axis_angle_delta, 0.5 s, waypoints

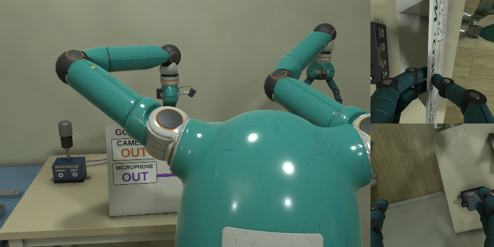R 529 -202 342, 0 0 -100, 0 100 0, 126, tips 0 -75 146, 12 74 147, -12 74 147. L 367 284 288, 0 0 -100, -97 -25 -1, 0, tips 0 6 145, 12 -9 145, -12 -9 145. Base. Camera -789 70 687, 94 13 -31, 14 -99 -1

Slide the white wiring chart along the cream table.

right position: 0.0 0.0 0.0
left position: 4.5 1.1 -1.3; rotation: -0.26 -0.96 -0.12 0.2; gripper: 0.1; thumb: 0.0 -1.4 -0.7; index: 0.0 1.0 -0.4; middle: 0.0 1.0 -0.4
base: 0.0 0.0 0.0
